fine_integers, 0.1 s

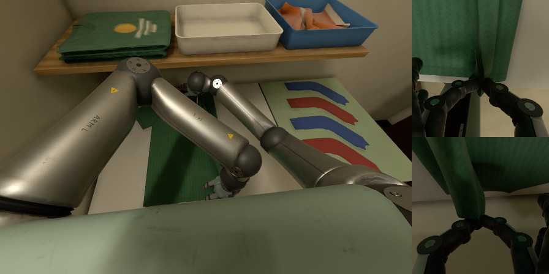R 732 -20 889, 68 -1 -74, 0 100 -1, 0, tips 0 -11 145, 23 77 145, 0 5 147, -23 85 142. L 224 -87 809, 1 0 -100, 0 -100 0, 0, tips 0 10 145, 23 -78 145, 0 -8 145, -23 -78 145. Base. Head -6 59. Camera 123 3 1413, 51 -6 -86, -11 -99 1
73187,-1980,88864,-56,23969,-104,0,0,-1142,14490,2303,7749,14505,0,542,14676,-2303,8546,14227,22354,-8728,80872,31398,-18,79,19,0,1014,14475,2303,-7799,14529,0,-775,14544,-2303,-7765,14535,0,0,0,-1090,10256

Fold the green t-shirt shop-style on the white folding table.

73196,-2824,88820,-19,23970,-11,0,0,2176,12330,2303,7750,14502,0,-4003,10809,-2303,8833,14000,22336,-9461,80797,31497,-20,80,0,0,-2216,12393,2303,-7790,14536,0,3400,11201,-2303,-7757,14542,-11,-266,-13,-1098,10255
